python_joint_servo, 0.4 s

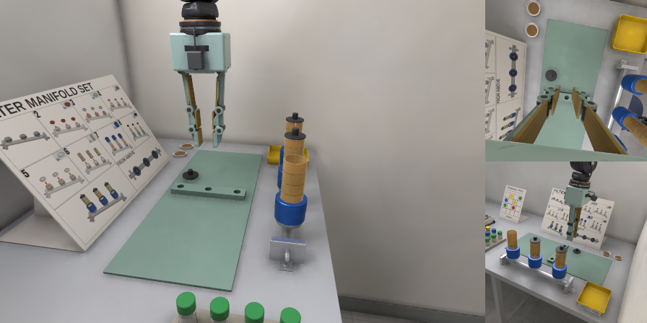R joints 28 45 93 0 43 62, 766 -385 142, -2 1 -100, -100 -1 2, 34. Torso joints 147. Camera 582 267 389, 13 -90 -43, -99 -15 2
arm.servo_j([0.481, 0.789, 1.624, -0.002, 0.754, 1.083])
arm.gripper.move(0.034)
torso.move(0.147)

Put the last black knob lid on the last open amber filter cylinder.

arm.servo_j([0.472, 0.903, 1.502, 0.000, 0.736, 1.089])
